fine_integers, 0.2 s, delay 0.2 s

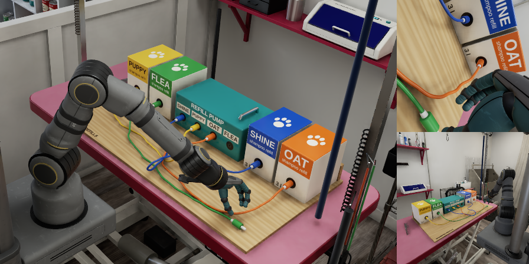R 394 -332 910, 5 -39 -92, 100 0 5, 34, tips 13 16 105, 18 63 105, 3 63 105. Base. Camera -536 -992 1889, 63 55 -55, 69 -72 7
39426,-33246,90986,19913,19659,-3506,3443,1277,1586,10467,1779,6287,10539,345,6291,10495,0,0,0

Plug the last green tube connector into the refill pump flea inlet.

39380,-33675,87667,19904,19665,-3514,2049,1285,2422,10358,1777,5652,10477,347,5859,10493,16,-2,0
